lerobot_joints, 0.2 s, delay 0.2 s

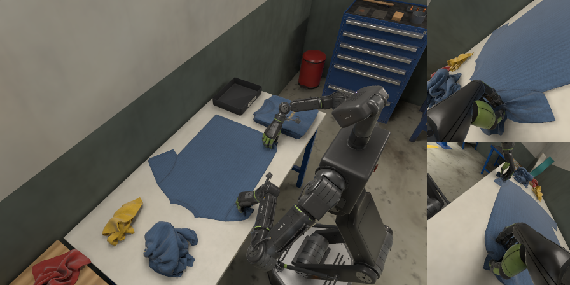R joints 52 54 -69 88 102 -59 -66, 448 -224 16, 0 -1 -100, 8 100 -1, 41, tips 15 23 123, 21 77 125, 4 81 125, -13 79 122, -28 81 109. L joints 23 54 -62 133 6 -91 88, 351 218 15, 1 1 -100, -94 -35 -1, 3, tips 16 -40 122, 21 -58 124, 4 -59 124, -12 -55 122, -28 -58 109. Torso joints 437. Base. Camera -42 883 1294, 45 -52 -73, -80 -60 -6
{"right_j1.pos": 51.8, "right_j2.pos": 54.0, "right_j3.pos": -69.1, "right_j4.pos": 88.4, "right_j5.pos": 102.3, "right_j6.pos": -59.3, "right_j7.pos": -65.6, "right_grip.pos": 43, "right_thumb_x.pos": 15.4, "right_thumb_y.pos": 22.5, "right_thumb_z.pos": 123.4, "right_index_x.pos": 21.1, "right_index_y.pos": 77.4, "right_index_z.pos": 125.4, "right_middle_x.pos": 3.9, "right_middle_y.pos": 80.6, "right_middle_z.pos": 124.9, "right_ring_x.pos": -12.9, "right_ring_y.pos": 78.9, "right_ring_z.pos": 121.7, "right_little_x.pos": -27.8, "right_little_y.pos": 81.0, "right_little_z.pos": 109.5, "left_j1.pos": 23.2, "left_j2.pos": 53.6, "left_j3.pos": -62.1, "left_j4.pos": 133.3, "left_j5.pos": 6.4, "left_j6.pos": -91.2, "left_j7.pos": 88.5, "left_grip.pos": 3, "left_thumb_x.pos": 16.1, "left_thumb_y.pos": -40.4, "left_thumb_z.pos": 122.2, "left_index_x.pos": 20.8, "left_index_y.pos": -58.1, "left_index_z.pos": 124.3, "left_middle_x.pos": 4.2, "left_middle_y.pos": -59.2, "left_middle_z.pos": 123.9, "left_ring_x.pos": -12.3, "left_ring_y.pos": -55.4, "left_ring_z.pos": 121.6, "left_little_x.pos": -27.9, "left_little_y.pos": -57.9, "left_little_z.pos": 109.4, "t1.pos": 437.5, "forward.pos": 0.0, "left.pos": 0.0, "turn_left.pos": 0.0}

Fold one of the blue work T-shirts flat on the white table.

{"right_j1.pos": 51.5, "right_j2.pos": 53.6, "right_j3.pos": -69.2, "right_j4.pos": 88.2, "right_j5.pos": 102.1, "right_j6.pos": -59.0, "right_j7.pos": -65.6, "right_grip.pos": 17, "right_thumb_x.pos": 15.9, "right_thumb_y.pos": 37.1, "right_thumb_z.pos": 120.3, "right_index_x.pos": 21.1, "right_index_y.pos": 64.9, "right_index_z.pos": 123.8, "right_middle_x.pos": 4.0, "right_middle_y.pos": 69.6, "right_middle_z.pos": 123.8, "right_ring_x.pos": -12.9, "right_ring_y.pos": 68.7, "right_ring_z.pos": 121.7, "right_little_x.pos": -27.8, "right_little_y.pos": 70.4, "right_little_z.pos": 109.5, "left_j1.pos": 23.1, "left_j2.pos": 53.5, "left_j3.pos": -62.3, "left_j4.pos": 132.8, "left_j5.pos": 6.4, "left_j6.pos": -91.0, "left_j7.pos": 88.4, "left_grip.pos": 0, "left_thumb_x.pos": 17.0, "left_thumb_y.pos": -50.6, "left_thumb_z.pos": 118.2, "left_index_x.pos": 20.0, "left_index_y.pos": -51.8, "left_index_z.pos": 122.1, "left_middle_x.pos": 4.3, "left_middle_y.pos": -57.4, "left_middle_z.pos": 123.2, "left_ring_x.pos": -12.4, "left_ring_y.pos": -56.1, "left_ring_z.pos": 121.6, "left_little_x.pos": -27.8, "left_little_y.pos": -57.9, "left_little_z.pos": 109.4, "t1.pos": 437.3, "forward.pos": 0.0, "left.pos": 0.1, "turn_left.pos": 0.0}
